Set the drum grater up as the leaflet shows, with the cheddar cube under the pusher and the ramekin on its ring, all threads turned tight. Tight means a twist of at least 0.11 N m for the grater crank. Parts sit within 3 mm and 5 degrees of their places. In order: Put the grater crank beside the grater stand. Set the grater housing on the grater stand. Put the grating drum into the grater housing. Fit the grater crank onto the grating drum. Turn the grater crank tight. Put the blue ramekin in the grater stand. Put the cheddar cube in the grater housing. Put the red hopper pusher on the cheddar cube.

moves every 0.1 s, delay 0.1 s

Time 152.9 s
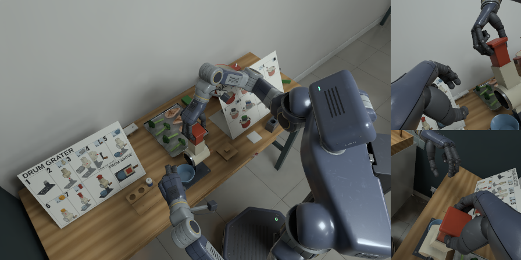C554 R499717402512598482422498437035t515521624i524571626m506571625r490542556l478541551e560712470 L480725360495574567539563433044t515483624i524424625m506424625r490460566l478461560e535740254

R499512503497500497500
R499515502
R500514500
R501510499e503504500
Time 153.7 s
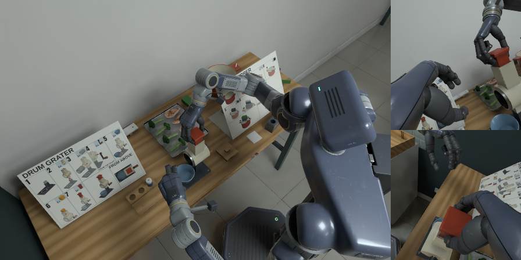C554 R499724403516596477422498437035t515521624i524571626m506571625r490542556l478541551e563718469 L480725360495574567539563433044t515483624i524424625m506424625r490460566l478461560e535740254

Rt501513497i499493498m500494498l500501500
Rt500504499i500497499m500498499l500501500
Rt500499500i500501500m500501500l500499500
Rt500498500i500502500m500502500l500499500
Rt500497500i500504500m500503500
Rt500496500i500504500m500504500
Rt500498500i500504500m500504500r500499501l501500501
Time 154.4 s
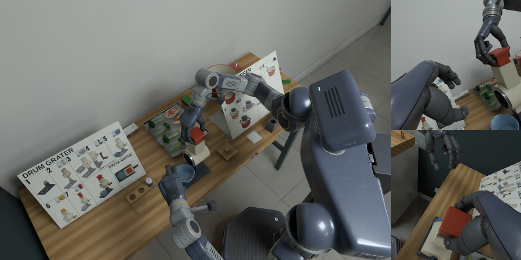C554 R499725403516596478422499437042t515518624i524574625m506574625r490543556l478541551e563718469 L480725360495574567539563433044t515483624i524424625m506424625r490460566l478461560e535740254

Rr500499504l501498503
R500499501t500497500i500504500m500504500l501499505
R495497508t500491500i500509500m500509500r500499507
R489493516l501500502
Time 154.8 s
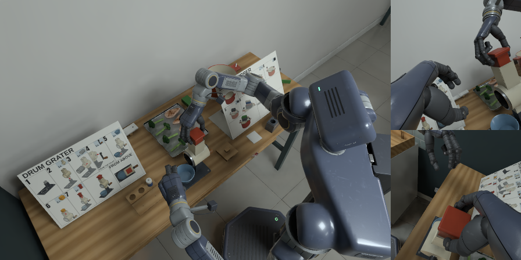C554 R498724404516596478422499437050t515514624i524579625m506579625r490541560l478539555e563718469 L480725360495574567539563433044t515483624i524424625m506424625r490460566l478461560e535740254

R484486522r500499505l500500502
R482480525m500502500r500500502
R484476524l500500502
R486474520
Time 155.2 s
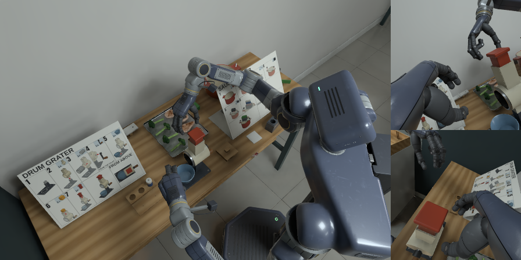C554 R491718414517596477422499437064t515507624i524586625m507586625r490540566l478539558e560714469 L480725360495574567539563433044t515483624i524424625m506424625r490460566l478461560e535740254

R490478515e492480501
R493484511l501500501
R497491506
hold
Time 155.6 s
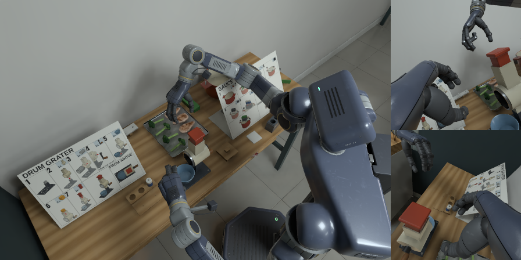C554 R486710420516596478422499437064t515507624i524586625m507586625r490541566l478539559e557706470 L480725360495574567539563433044t515483624i524424625m506424625r490460566l478461560e535740254

hold
R501500499
hold
hold
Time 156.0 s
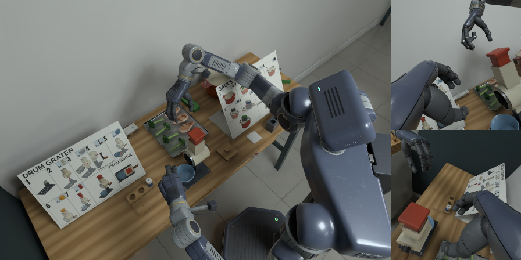C554 R486709420516596478422499437064t515507624i524586625m507586625r490541566l479539559e556705469 L480725360495574567539563433044t515483624i524424625m506424625r490460566l478461560e535740254

R501500499
hold
R501500499
hold
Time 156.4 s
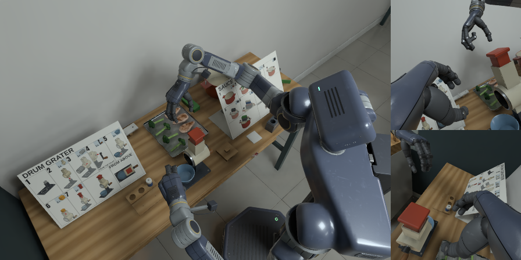C554 R486709420516596478422499437064t515507624i524586625m507586625r490541566l479539559e556705469 L480725360495574567539563433044t515483624i524424625m506424625r490460566l478461560e535740254

hold
hold
hold
hold
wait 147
done
